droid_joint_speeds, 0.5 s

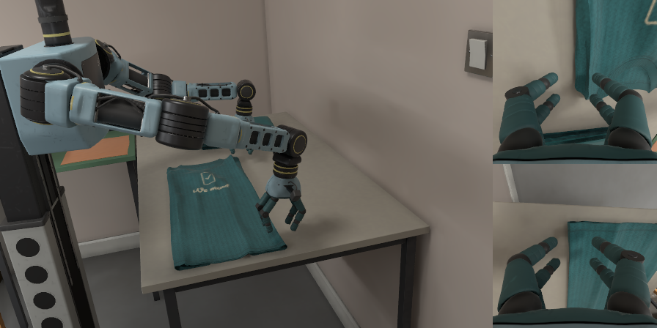R joints 77 20 -104 57 -86 76 28, 531 -155 58, -17 -3 -99, -97 -16 17, 47, tips 19 -32 131, 19 32 131, -19 32 131, -19 -32 131. L joints 40 42 -34 61 53 -96 5, 496 416 59, -17 -1 -98, -98 -5 17, 47, tips 19 32 131, 19 -32 131, -19 -32 131, -19 32 131. Torso joints 753. Base. Camera 374 -1155 643, 8 92 -38, 99 -12 -9

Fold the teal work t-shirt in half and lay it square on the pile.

[0.10, 0.12, -0.04, 0.70, -0.14, -0.02, 0.12, 0.49, 0.000, -0.009, 0.000, 0.000, 0.009, 0.000, 0.000, 0.009, 0.000, 0.000, -0.009, 0.000, -0.07, 0.03, -0.05, 0.42, 0.04, -0.08, -0.15, 0.50, 0.000, 0.009, 0.000, 0.000, -0.008, 0.000, 0.000, -0.009, 0.000, 0.000, 0.010, 0.000, 0.000, 0.000, 0.000, 0.000]
